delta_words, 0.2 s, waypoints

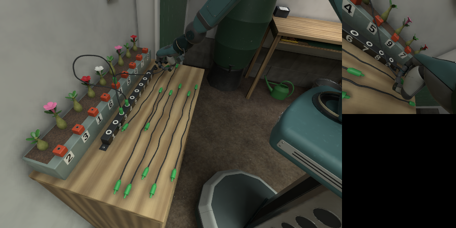R -5 436 691, 0 99 12, -86 -6 51, 0, tips 18 37 106, 19 51 108, 6 45 62. Base. Camera 1335, 4 72 69, 100 -6 0

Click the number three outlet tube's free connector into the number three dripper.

R left 13 up 22 near 52 tipnear 3 cw 2 tipleft 7t501507497i502492495m500499501 B500500500
